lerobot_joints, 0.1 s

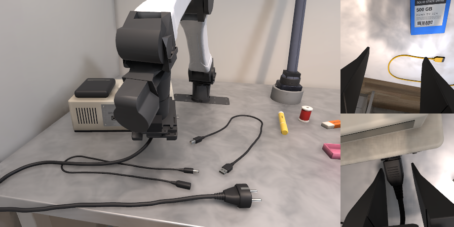R joints -11 38 81 85 100 -21, 339 -401 47, -42 -10 -90, -21 98 -1, 39. L joints 0 22 80 75 88 1, 396 296 112, 4 -4 -100, -2 100 -4, 75. Camera 818 -288 301, -89 -14 -43, -16 99 2
{"right_j1.pos": -11.1, "right_j2.pos": 37.8, "right_j3.pos": 80.6, "right_j4.pos": 85.0, "right_j5.pos": 100.1, "right_j6.pos": -21.2, "right_grip.pos": 52, "left_j1.pos": -0.5, "left_j2.pos": 21.5, "left_j3.pos": 80.5, "left_j4.pos": 75.5, "left_j5.pos": 87.9, "left_j6.pos": 0.7, "left_grip.pos": 100}

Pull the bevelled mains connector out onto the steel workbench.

{"right_j1.pos": -11.1, "right_j2.pos": 38.0, "right_j3.pos": 81.0, "right_j4.pos": 84.8, "right_j5.pos": 100.1, "right_j6.pos": -21.2, "right_grip.pos": 52, "left_j1.pos": -0.5, "left_j2.pos": 21.5, "left_j3.pos": 80.5, "left_j4.pos": 75.5, "left_j5.pos": 87.9, "left_j6.pos": 0.7, "left_grip.pos": 100}
